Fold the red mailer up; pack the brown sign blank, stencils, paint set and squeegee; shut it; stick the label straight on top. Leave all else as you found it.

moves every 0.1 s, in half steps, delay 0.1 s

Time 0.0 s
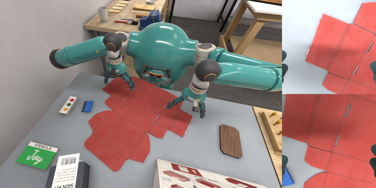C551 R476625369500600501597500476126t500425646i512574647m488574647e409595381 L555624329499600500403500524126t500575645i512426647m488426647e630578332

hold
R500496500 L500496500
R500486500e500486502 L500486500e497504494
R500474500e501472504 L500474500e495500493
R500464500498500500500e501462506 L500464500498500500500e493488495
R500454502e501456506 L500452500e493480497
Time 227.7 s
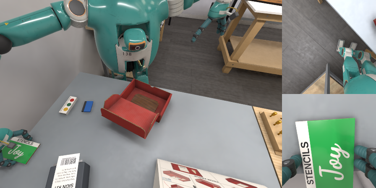C551 R374649293500600500476500403082t500448645i512547646m488548646e369564363 L585575402500600501410500455126t500588637i512412638m488413638e619526468

Rt500495500i500507500m500507500
Rt500497500i500506500
R496498501
R479498506
R461500511
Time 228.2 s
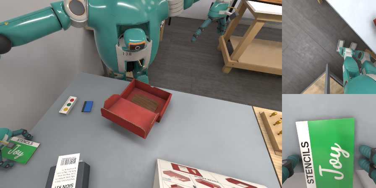C551 R373648293500600500476500403095t500443645i512555647m488555646e369563364 L585575402500600500411500455126t500588637i512412638m488413638e619526468

R456502514502502500500
R454500514
R456500514
R460500513
R475500506
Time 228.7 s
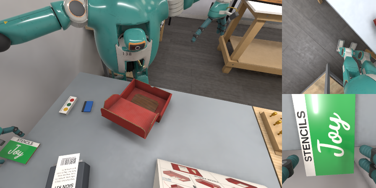C551 R362648297500600501475501403095t500443645i512555647m488555646e367563366 L585575402500600500411500455126t500588637i512412638m488413638e619526468

R492502501
R500508502
R500510500
R500512500
R500510500
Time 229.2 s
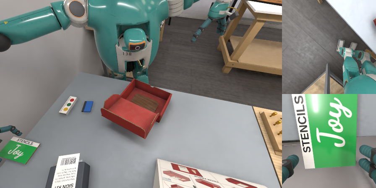C551 R359649298500600501475501403095t500443645i512555647m488555646e367564366 L585575402500600501411500455126t500588637i512412638m488413638e619526468

hold
R502502500
Rt500509500i500495500m500494500
Rt500515500i500488500m500487500
R500500500i500488500
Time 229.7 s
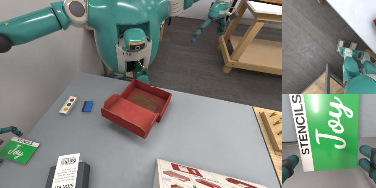C551 R359650298500600501475500403089t500447645i512553647m488553646e367565366 L585575402500600501411500455126t500588637i512412638m488413638e619526468

Rt500504500i500489500m500496500
Ri500497500m500495500
Rt500510500i500492500m500490500
Rt500517499i500489500m500486500
Rm500487500
Rt500520498i500485499m500484499
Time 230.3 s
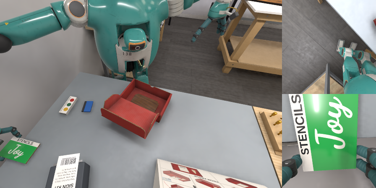C551 R359650298500600501475501403079t500452645i512547646m488548646e367565366 L585575402500600501411500455126t500588637i512412638m488413638e619526468

Rm500484499
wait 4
R498494502
R496486503
R496476503
R498464500
R500444500
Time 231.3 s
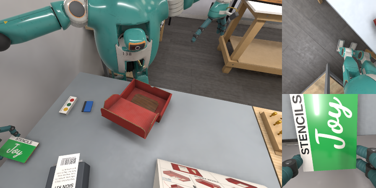C551 R358647298500600501475500403079t500452645i512547646m488548646e366563367 L585575402500600501411500455126t500588637i512412638m488413638e619526468

R500432500
R500454500
hold
hold
R500500500
